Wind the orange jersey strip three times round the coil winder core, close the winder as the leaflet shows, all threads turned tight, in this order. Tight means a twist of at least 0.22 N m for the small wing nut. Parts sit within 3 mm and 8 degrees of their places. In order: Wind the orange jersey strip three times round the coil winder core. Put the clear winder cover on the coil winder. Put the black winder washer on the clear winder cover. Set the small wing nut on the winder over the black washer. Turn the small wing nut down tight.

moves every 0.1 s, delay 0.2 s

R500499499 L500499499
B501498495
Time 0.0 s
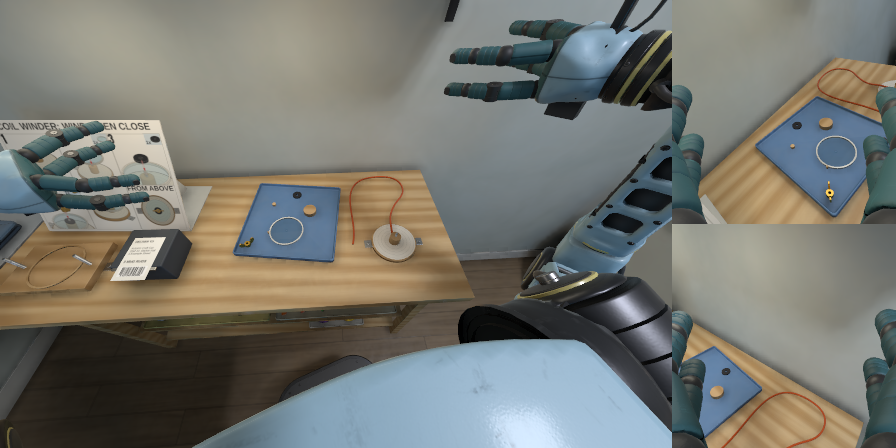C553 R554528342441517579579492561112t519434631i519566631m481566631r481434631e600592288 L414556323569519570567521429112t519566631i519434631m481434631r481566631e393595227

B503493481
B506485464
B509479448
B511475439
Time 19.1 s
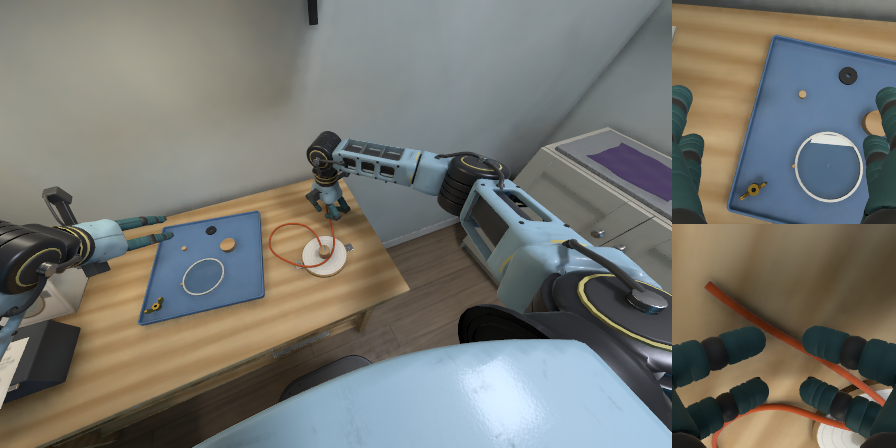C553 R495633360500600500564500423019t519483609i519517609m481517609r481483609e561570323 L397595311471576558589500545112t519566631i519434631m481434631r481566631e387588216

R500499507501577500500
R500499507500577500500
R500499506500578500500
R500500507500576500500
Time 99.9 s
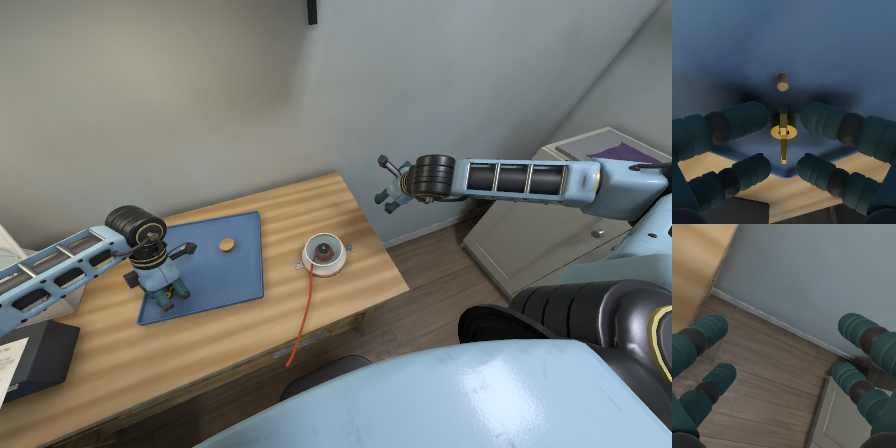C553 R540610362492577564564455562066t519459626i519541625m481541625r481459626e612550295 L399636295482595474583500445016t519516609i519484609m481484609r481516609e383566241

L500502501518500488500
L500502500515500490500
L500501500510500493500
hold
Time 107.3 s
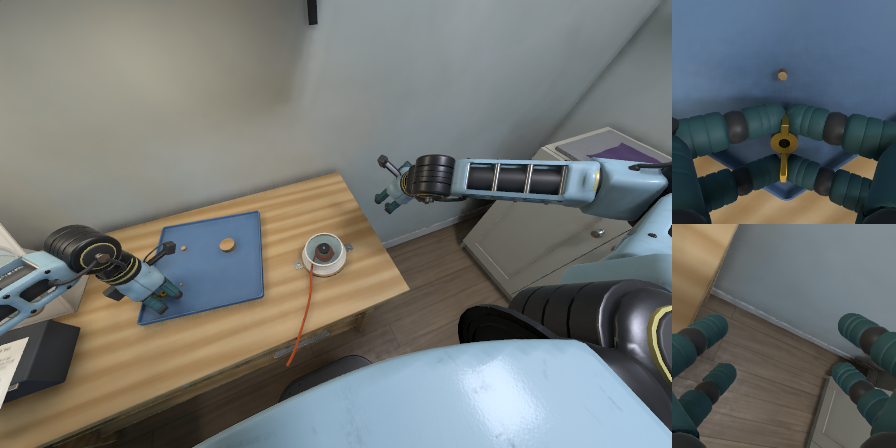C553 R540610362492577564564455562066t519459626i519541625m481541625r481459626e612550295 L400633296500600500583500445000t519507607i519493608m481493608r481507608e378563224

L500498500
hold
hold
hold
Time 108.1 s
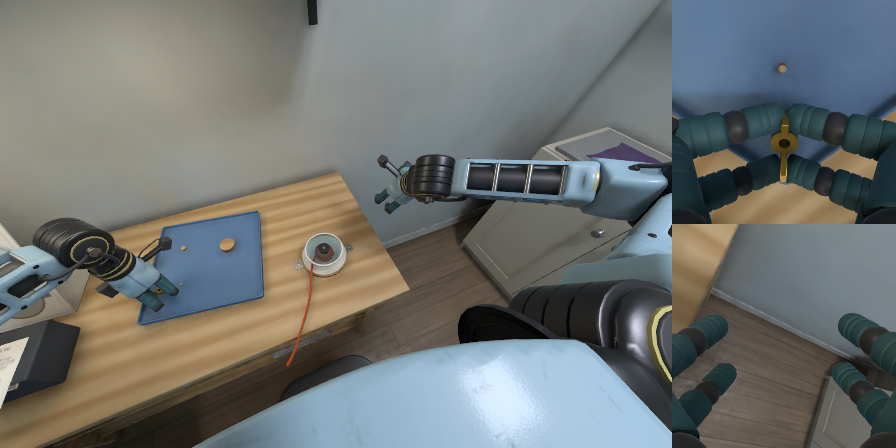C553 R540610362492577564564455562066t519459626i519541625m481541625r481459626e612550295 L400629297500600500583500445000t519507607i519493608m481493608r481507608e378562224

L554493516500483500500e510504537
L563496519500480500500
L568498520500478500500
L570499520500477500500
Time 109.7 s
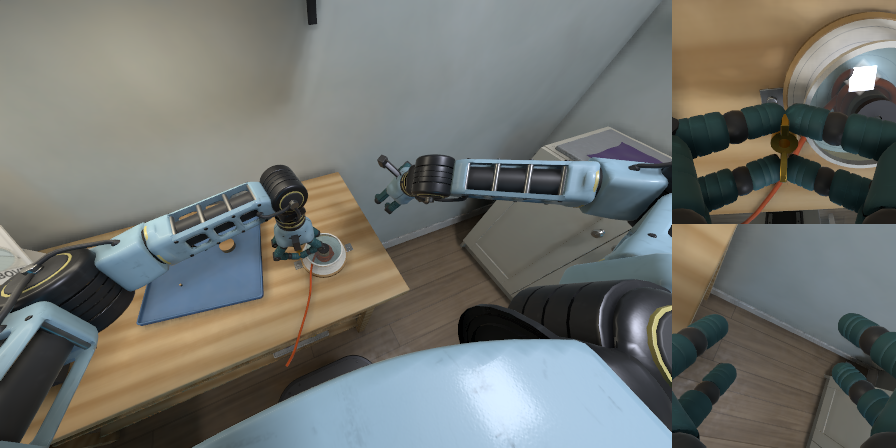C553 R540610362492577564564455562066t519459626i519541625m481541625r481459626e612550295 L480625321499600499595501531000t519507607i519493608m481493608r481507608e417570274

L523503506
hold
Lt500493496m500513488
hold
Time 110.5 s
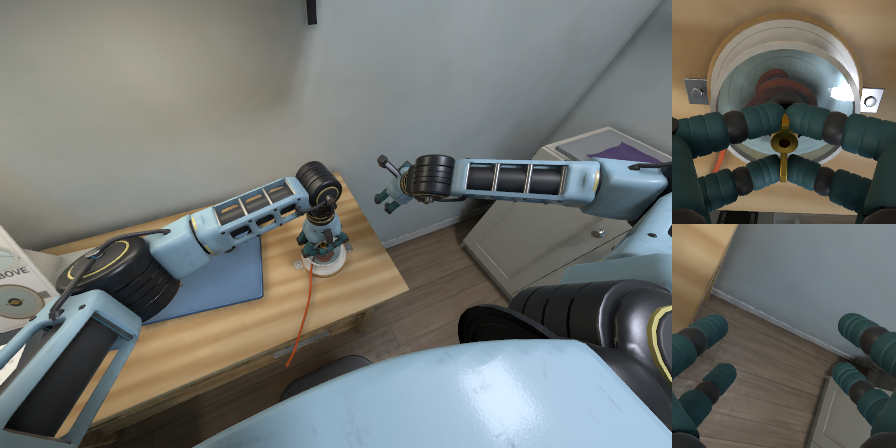C553 R540610362492577564564455562066t519459626i519541625m481541625r481459626e611550295 L493626325500600500591500541000t519507608i519493608m481493608r481507608e432570279

L499500499
L499502500
L499504500
L500505500
L500504499
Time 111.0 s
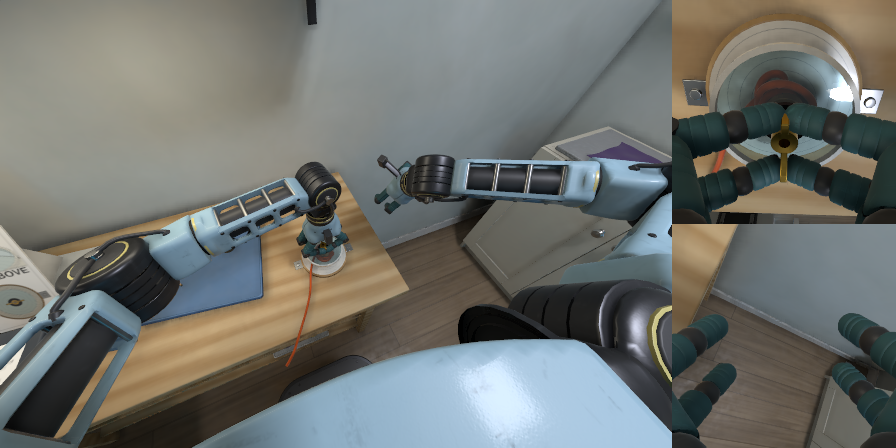C553 R540610362492577564564455562066t519459626i519541625m481541625r481459626e611550295 L493627325500600500591500541000t519507608i519493608m481493608r481507608e432571278

hold
hold
hold
L499501499500509500500
L499502499500521500500
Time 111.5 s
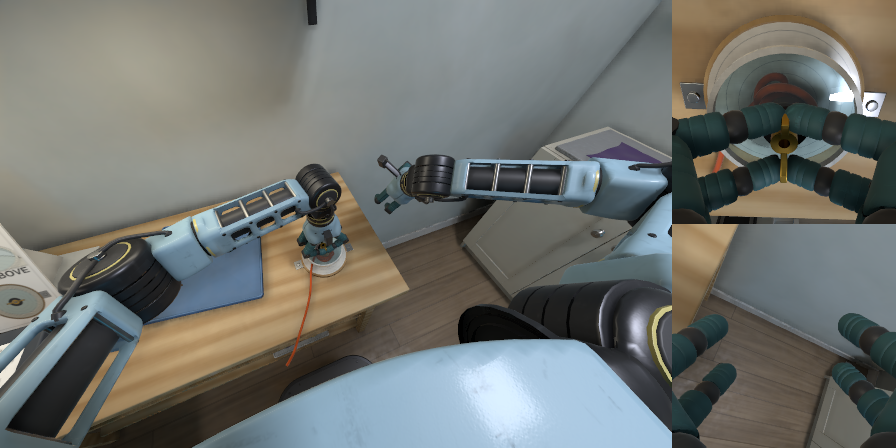C553 R540610362492577564564455562066t519459626i519541625m481541625r481459626e612550295 L493628325500600500591500541000t519507608i519493608m481493607r481507608e432571279

L499502499500539500500
L499502499500553500500
L499502499500563500500
L499501499500567500500
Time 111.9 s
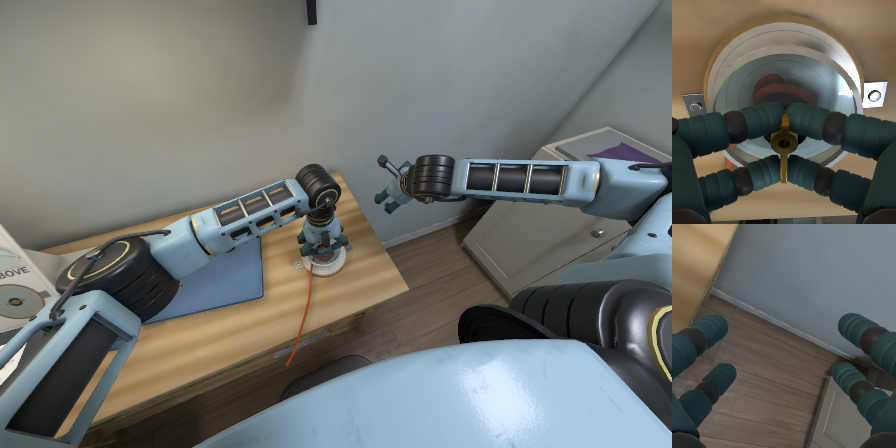C553 R540610362492577564564455562066t519459626i519541625m481541625r481459626e611550295 L493628325500600501597500524000t519507608i519493608m481493607r481507608e432570279

L499501499500569500500
L499501499500570500500
L499502499500570500500
L499502499500568500500
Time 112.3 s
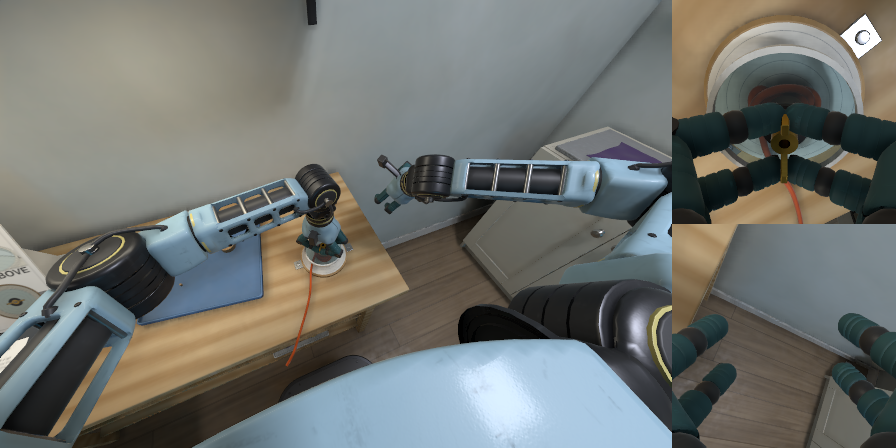C553 R540610362492577564564455562066t519459626i519541625m481541625r481459626e611550295 L493628325500600501589500455000t519507608i519493608m481493607r481507607e431568279

L499501499500560500500e502499501
L499501499500549500500
L499501499500532500500
hold
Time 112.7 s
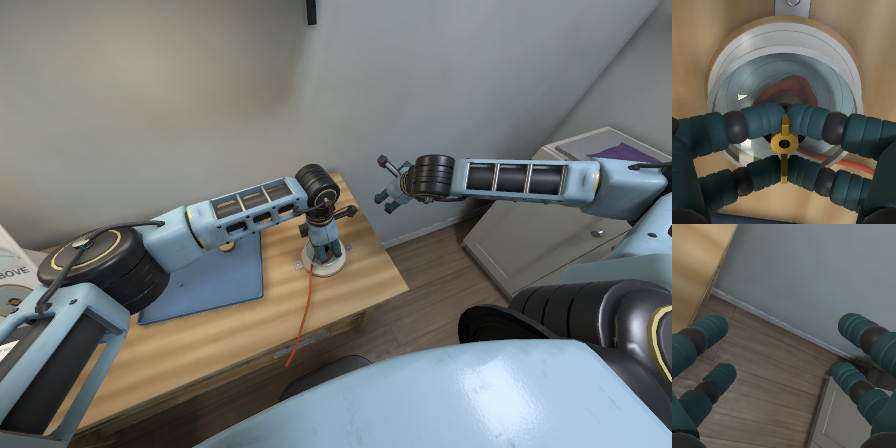C553 R540610362492577564564455562066t519459626i519541625m481541625r481459626e611550295 L492628325501600501536500407000t519507608i519493608m481493607r481507607e431566280

hold
L499501499500503500500t500493495m500512490
hold
hold
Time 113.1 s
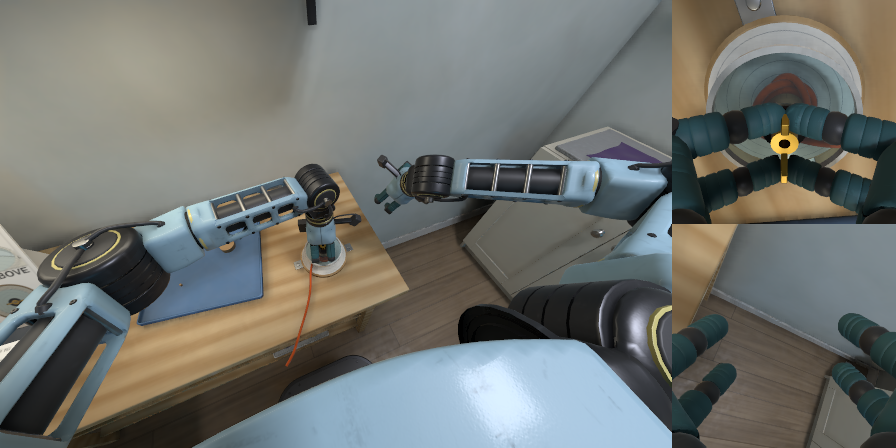C553 R540611362492577564564455562066t519459626i519541625m481541625r481459626e611550295 L492628325501600500509500400000t519507608i519493608m481493607r481507607e431566280

hold
L499500499
L499499499
L499498499
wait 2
L499498499
L499497499
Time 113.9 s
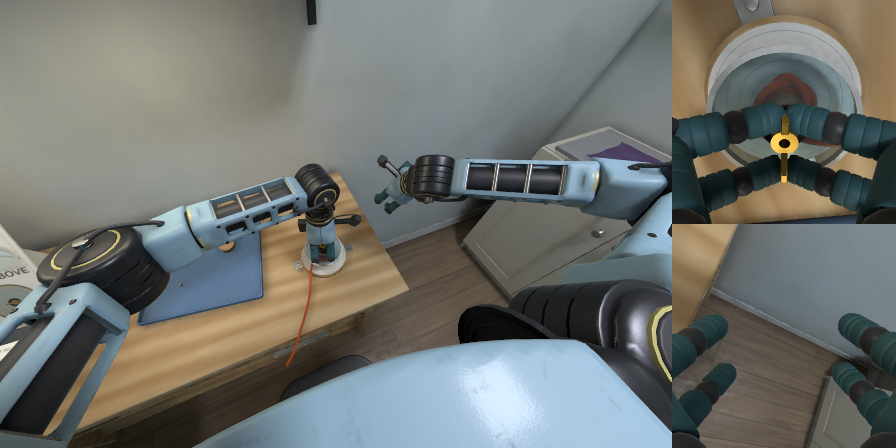C553 R540610362492577564564455562066t519459626i519541625m481541625r481459626e611550295 L492628325501600500508500400000t519507608i519493608m481493607r481507608e431566280

hold
hold
L499499499
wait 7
Lt500495496i500509493m500509493r500491493
Lt500498499i500503498m500503498r500497498
Lt500501500i500499500m500499500r500501500
Lt500503500i500497500m500497500r500503500
Lt500505500i500494500m500495500r500505500
Lt500506500i500493500m500493500r500506500
hold
L500500498t500502501m500497501
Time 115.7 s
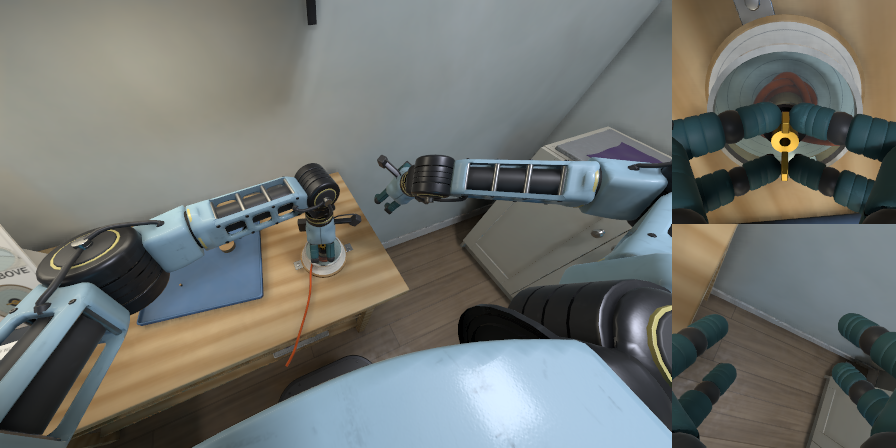C553 R540611362492577564564455562066t519459626i519541625m481541625r481459626e611550295 L492628325501600500508500400005t519511608i519490609m481490608r481511608e431566280

L500499498
L500497498
L500493499
L499488499
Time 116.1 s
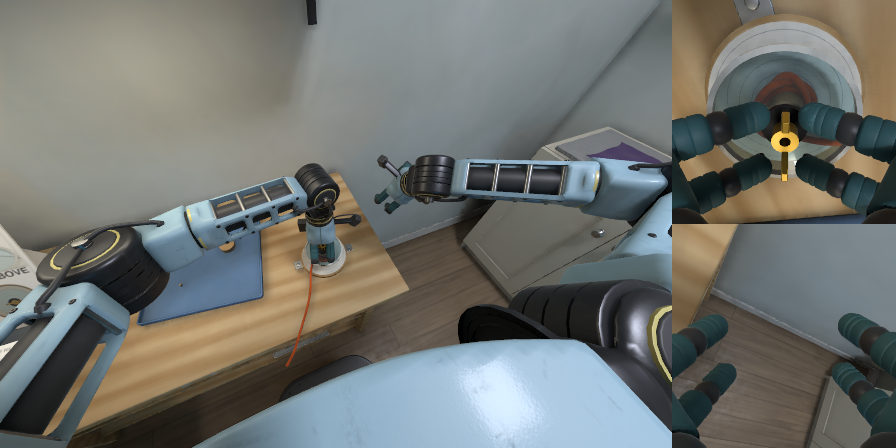C553 R540611362492577564564455562066t519459626i519541625m481541625r481459626e611550295 L492628325501600500508500400014t519515609i519485609m481485609r481515609e431566280

L499482498
L497475493
L496470489
L494471486
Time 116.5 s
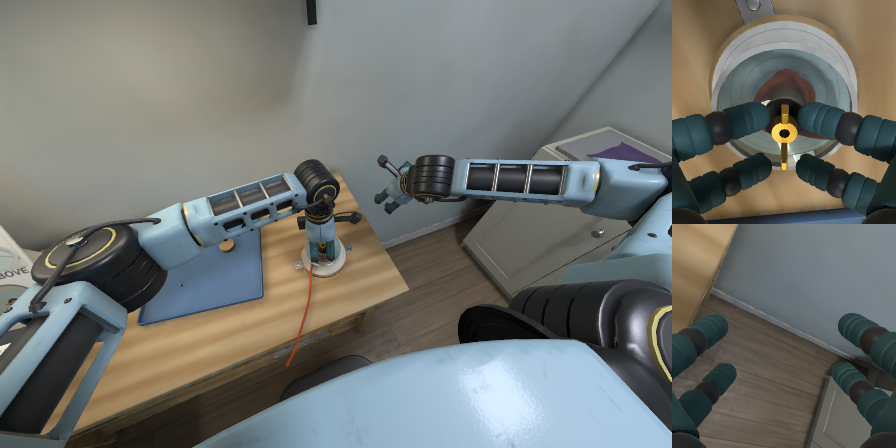C553 R540611362492577564564455562066t519459626i519541625m481541625r481459626e611550295 L492625325501600500508500400015t519515609i519484609m481485609r481515609e430564280

L494477486
L496485489
hold
hold
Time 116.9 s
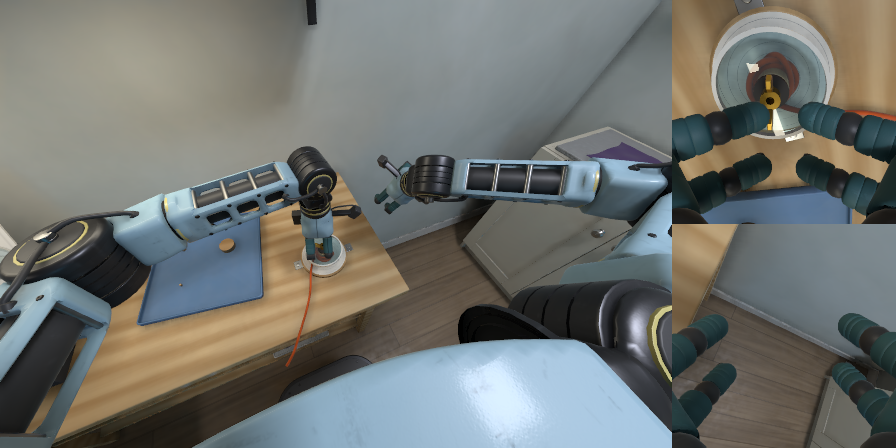C553 R540611362492577564564455562066t519459626i519541625m481541625r481459626e611550295 L491616322501600501508501400015t519515609i519484609m481485609r481515609e426560280

hold
L499499499
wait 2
L498499499
hold
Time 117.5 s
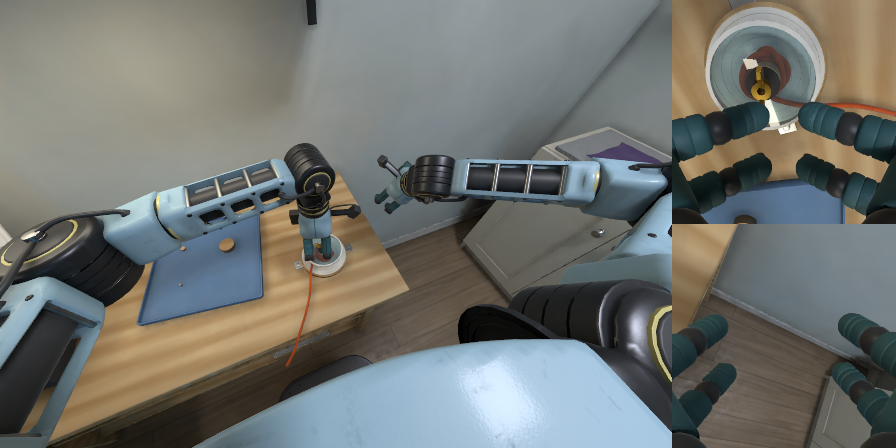C553 R540611362492577564564455562066t519459626i519541625m481541625r481459626e611550295 L491614320501600500508500400015t519515609i519484609m481485609r481515609e425560279

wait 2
Li500500501m500500501r500500501
Lt500492507i500498510m500501509r500502510
Lt500478513i500504522m500503521r500497522
Lt500466512i500503527m500505527r500497527
Lt500460501i500506520m500505521r500494521
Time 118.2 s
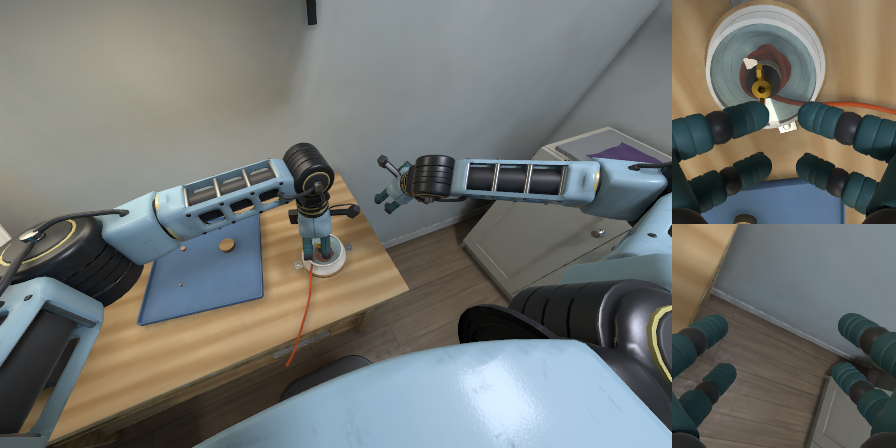C553 R540611362492577564564455562066t519459626i519541625m481541625r481459626e611550295 L490614320501600500508500400014t519514611i519484611m481485611r481516611e425560279

Lt500468494m500504510
Lt500477490i500511502
Lt500485489i500516500m500503500
Lt498494494i500516498m500503497r500492496
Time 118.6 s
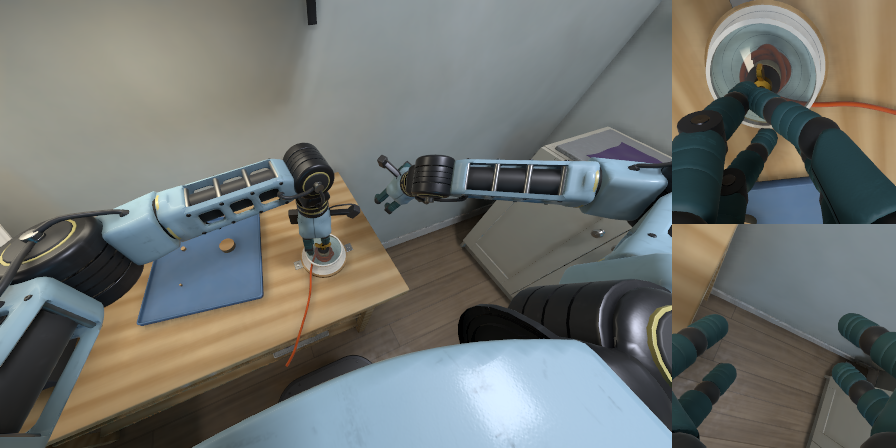C553 R540611362492577564564455562066t519459626i519541625m481541625r481459626e611550295 L490614320501600500508500400000t519482629i519473640m481488639r481513640e425560279

Lt491503498i500520489m500502489r500499489
Lt486514501i500516475m500498475r500503475
Lt486517501i500514467m500497470r500503470
Lt493510500i500505474m500495478r500505478
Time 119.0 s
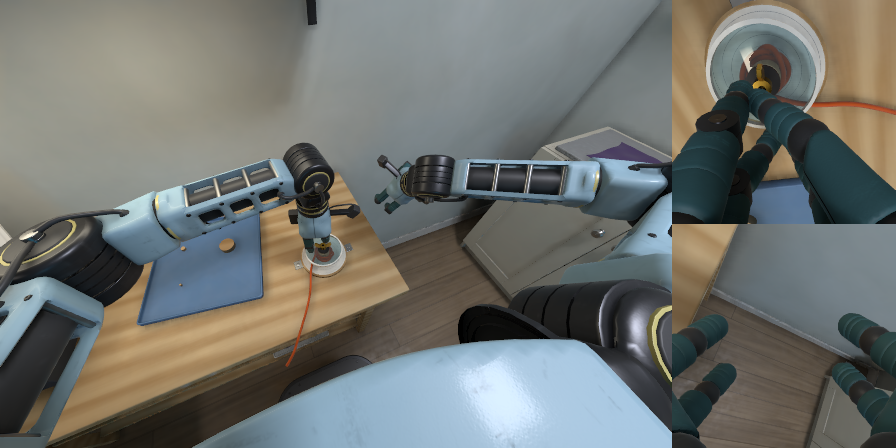C553 R540611362492577564564455562066t519459626i519541625m481541625r481459626e611550295 L490614320501600500508500400000t516484630i519474641m481492636r481507637e425560279

Lt496506500i500501483
Li500499493m500496497
Lt498501501i500500495m500498497r500502497
L499501498m500500497r500501497
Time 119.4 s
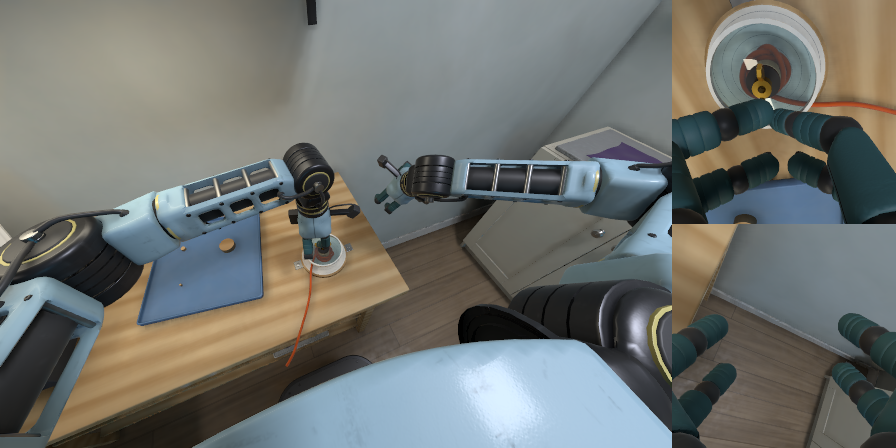C553 R540611362492577564564455562066t519459626i519541625m481541625r481459626e611550295 L490614320501600500508500400000t503498630i519486611m481489609r481511610e425560279

L499505498t499499500r500500497
L499511497t499500500m500500499
L498518497t499501501i500501499
L497521497
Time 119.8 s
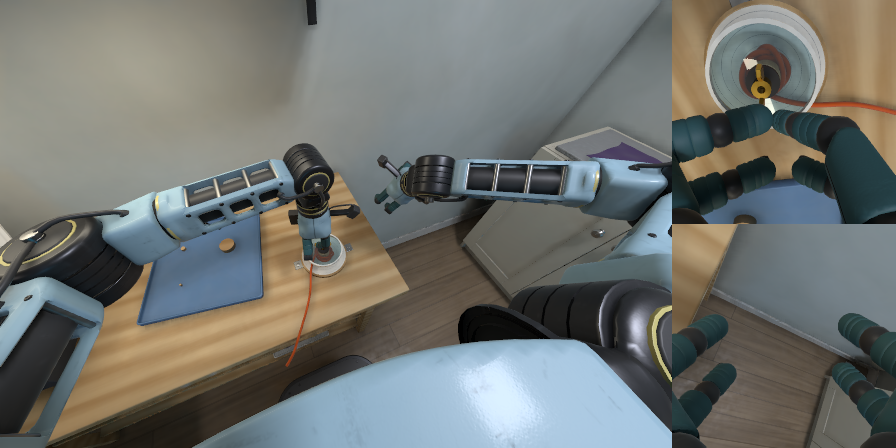C553 R540611362492577564564455562066t519459626i519541625m481541625r481459626e611550295 L490615320501600500508500400000t502499631i519486606m481488606r481513606e425560279

L494517500i500501500
L492509503
L491503506
L492501508
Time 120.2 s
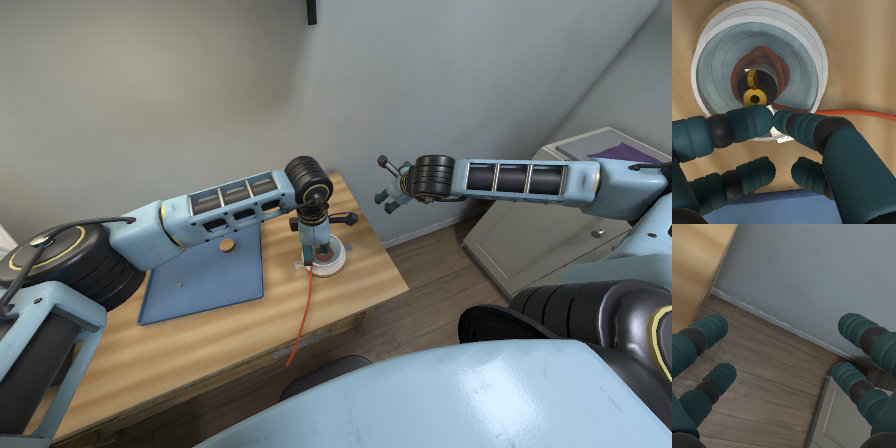C553 R540611362492577564564455562066t519459626i519541625m481541625r481459626e611550295 L490620320501600500508500400000t501500632i519487605m481487606r481512606e425562279

L495500512
L497500515
L502499517
L506500517t500498499
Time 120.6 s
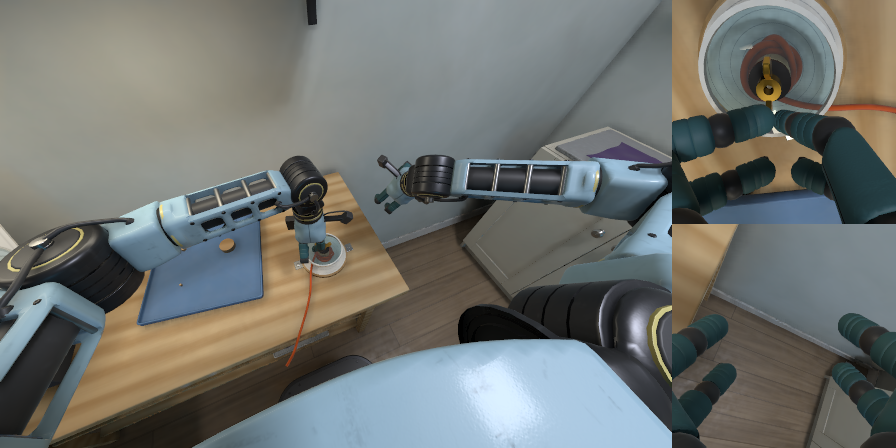C553 R540611362492577564564455562066t519459626i519541625m481541625r481459626e612550295 L487622323501600500508500400000t501501633i519487606m481487606r481512605e424563279

L511500514t500497499
L515500510
L518499504t500496499
L519499499t500495498
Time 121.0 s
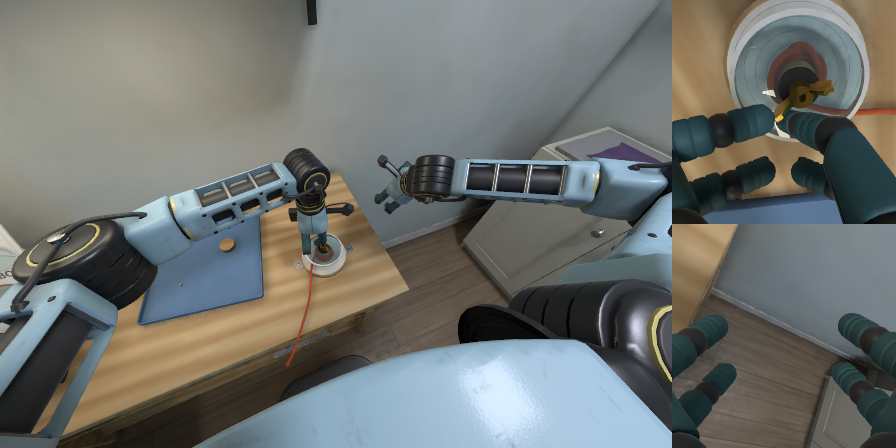C553 R540610362492577564564455562066t519459626i519541625m481541625r481459626e612550295 L489622328501600500508500400000t501502633i519487606m481487606r481512605e429562280

L518500493t500495498
L516500488
L512500483
L506500480500500500500t500502501
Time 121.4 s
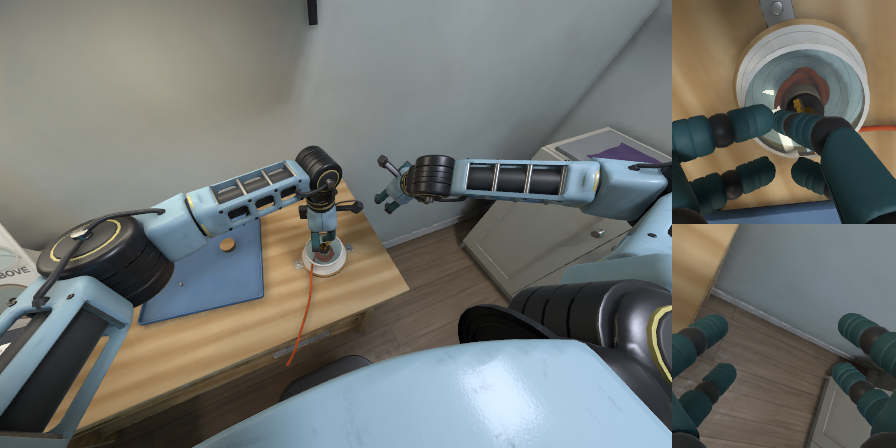C553 R540611362492577564564455562066t519459626i519541625m481541625r481459626e612550295 L494621329501600500508500400000t501497631i519487606m481487606r481512605e434562281

L499500479
L493500480t500503501
L488500483t500504502
L485500487t500505502
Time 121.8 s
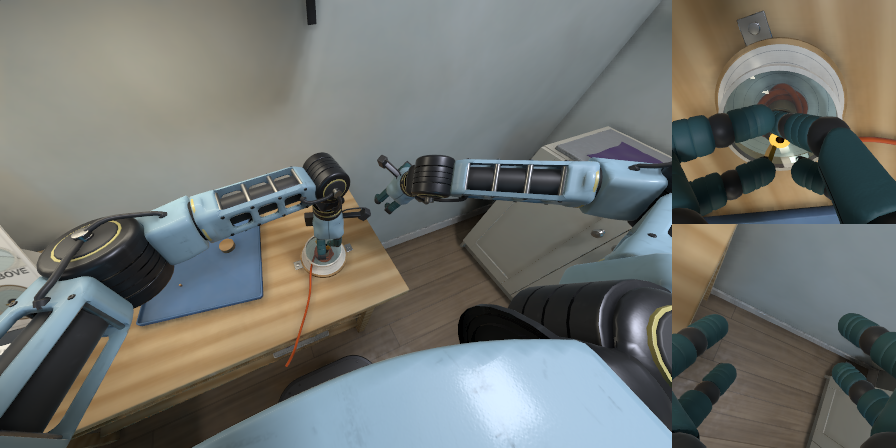C553 R540611362492577564564455562066t519459626i519541625m481541625r481459626e611550295 L497622324500600500508500400000t501495630i519487606m481487606r481512605e433562281

L482500492t499506502
L480499498t499506501
L481499504
L484499510t499502500
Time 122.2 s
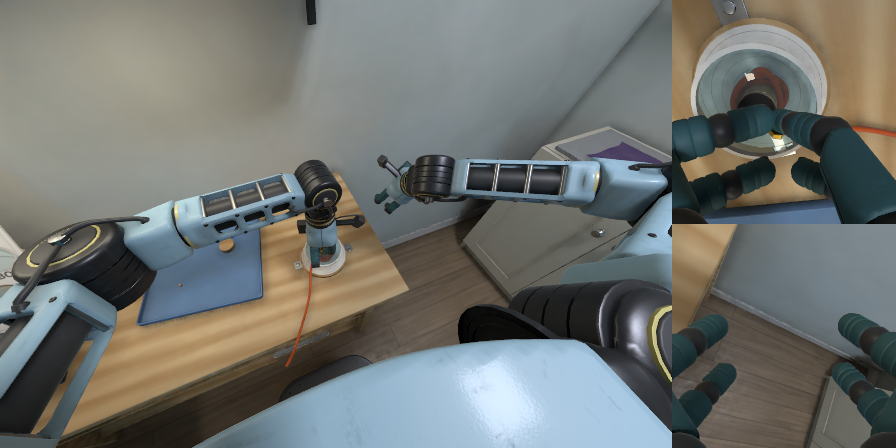C553 R540611362492577564564455562066t519459626i519541625m481541625r481459626e611550295 L493622320501600500508500400000t502498632i519487606m481487606r481512605e427563279

L488500514t499501500
L493500517t499501500
L498500517
L504499517t499496499
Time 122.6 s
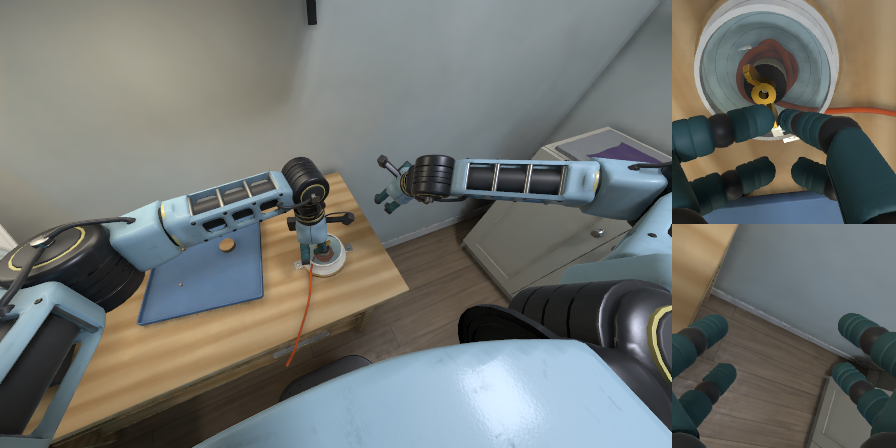C553 R540610362492577564564455562066t519459626i519541625m481541625r481459626e611550295 L488622322501600500508500400001t501504633i519487606m481487606r481512605e424562279

L509499514
L514499511t499494498
L517500506
L519500501t499494498
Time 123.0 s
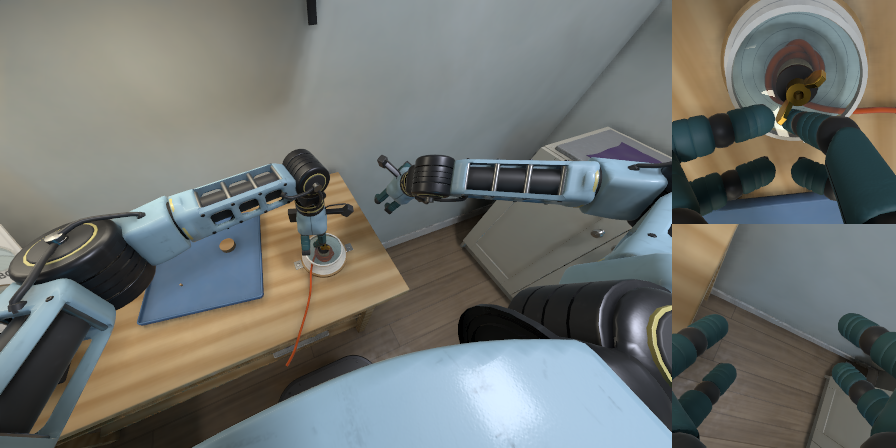C553 R540610362492577564564455562066t519459626i519541625m481541625r481459626e612550295 L488622328500600499508499400002t501505634i519487606m481487606r481512605e429562280

L519500495t500495498
L518500489t500496498
L514500484
L509500480t499501500
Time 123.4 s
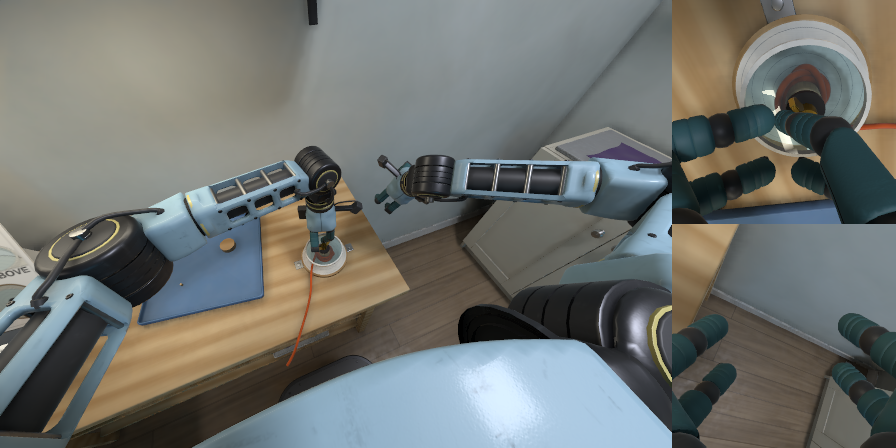C553 R540610362492577564564455562066t519459626i519541625m481541625r481459626e612550295 L494622329500600500508500400000t501499632i519487606m481487606r481512605e434562281

L501500479t499503501
L495500480
L489500483t499504502e484505496
L486500486t499505502
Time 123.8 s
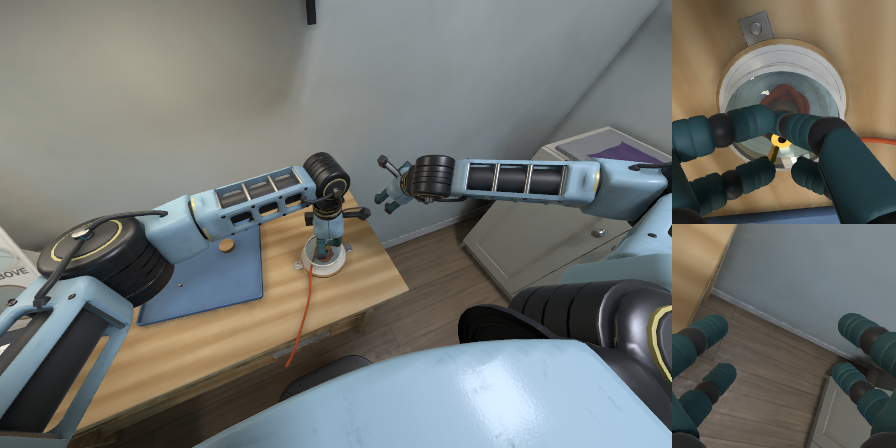C553 R540611362492577564564455562066t519459626i519541625m481541625r481459626e611550295 L497622324500600500508500400000t501495631i519487606m481487606r481512605e433562281

L482500491
L480500496
L481500502t499504501
L483500507
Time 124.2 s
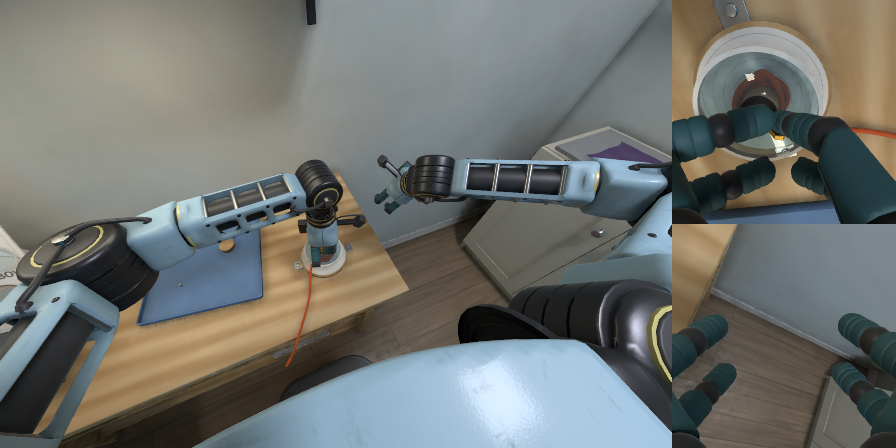C553 R540611362492577564564455562066t519459626i519541625m481541625r481459626e611550295 L493622320501600501508501400000t501499632i519487606m481487606r481512605e427563279

L487499512t499502500
L491499516t500499499
L497499518
L502500517t500497498
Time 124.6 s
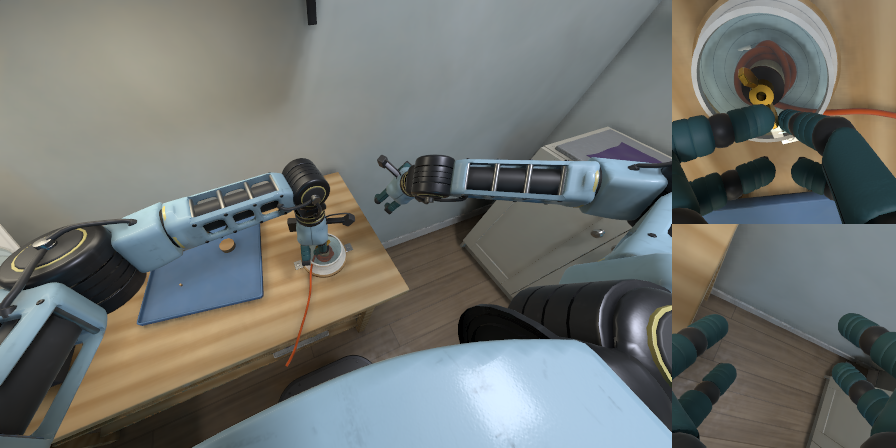C553 R540610362492577564564455562066t519459626i519541625m481541625r481459626e611550295 L488622322501600500508500400000t501504634i519487606m481487606r481512605e424563279

L508500515t500496498
L511499512
L510499508t499497499
Lt499497499
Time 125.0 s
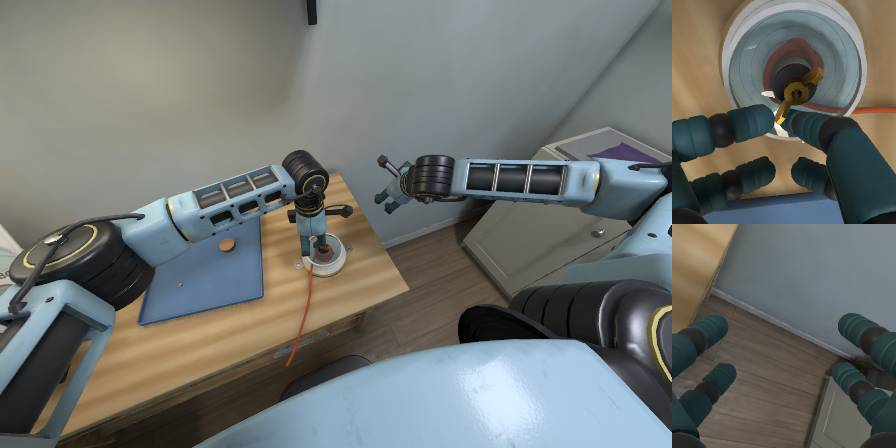C553 R540611362492577564564455562066t519459626i519541625m481541625r481459626e612550295 L488622327500600499508499400000t501504633i519487606m481487606r481512605e428563280

Lt499496499
Lt500494498
Lt500493497
Lt500492497
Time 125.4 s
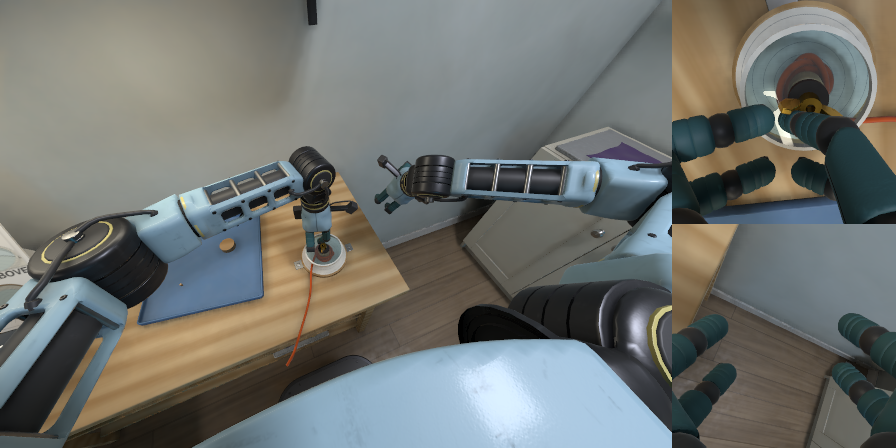C553 R540610362492577564564455562066t519459626i519541625m481541625r481459626e612550295 L490622330500600500508500400000t501504634i519487606m481487606r481512605e432562281

hold
hold
hold
L507498500
